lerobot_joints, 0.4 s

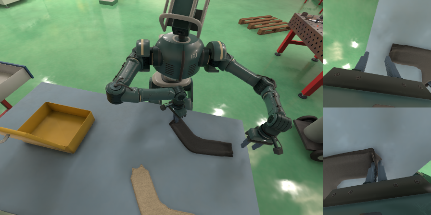R joints 88 23 -97 122 -100 82 -18, 329 -26 15, 7 4 -100, -88 -46 -8, 6. L joints 77 47 -67 78 83 -99 18, 539 307 72, -1 -8 -100, -18 -98 8, 47. Torso joints 292. Base. Camera 843 -186 735, -65 9 -76, 7 100 6
{"right_j1.pos": 88.2, "right_j2.pos": 22.9, "right_j3.pos": -97.5, "right_j4.pos": 121.7, "right_j5.pos": -100.0, "right_j6.pos": 82.4, "right_j7.pos": -17.7, "right_grip.pos": 5, "left_j1.pos": 77.4, "left_j2.pos": 47.0, "left_j3.pos": -67.3, "left_j4.pos": 77.6, "left_j5.pos": 82.6, "left_j6.pos": -99.4, "left_j7.pos": 18.3, "left_grip.pos": 42, "t1.pos": 292.4, "forward.pos": 0.0, "left.pos": 0.0, "turn_left.pos": 0.0}

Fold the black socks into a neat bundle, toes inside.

{"right_j1.pos": 88.6, "right_j2.pos": 22.1, "right_j3.pos": -97.0, "right_j4.pos": 120.2, "right_j5.pos": -98.4, "right_j6.pos": 83.2, "right_j7.pos": -18.7, "right_grip.pos": 6, "left_j1.pos": 77.4, "left_j2.pos": 47.0, "left_j3.pos": -67.3, "left_j4.pos": 77.5, "left_j5.pos": 82.7, "left_j6.pos": -99.4, "left_j7.pos": 18.3, "left_grip.pos": 42, "t1.pos": 292.0, "forward.pos": -0.2, "left.pos": -0.1, "turn_left.pos": 0.0}
